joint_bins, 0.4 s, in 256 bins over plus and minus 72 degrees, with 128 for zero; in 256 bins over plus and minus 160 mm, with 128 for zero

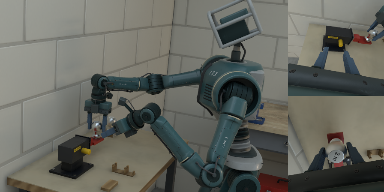R joints 74 0 -62 47 -121 97 145, 589 -29 127, 0 1 -100, -97 25 0, 56. L joints 15 27 4 120 -131 79 -11, 515 242 200, 71 -41 -57, -50 -87 1, 40. Torso joints 459. Base. Camera 399 1773 733, 0 -97 -24, -100 -2 9

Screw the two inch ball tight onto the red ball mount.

131 129 119 128 136 124 47 150 128 128 128 128 128 128 128 92 128 128 128 128
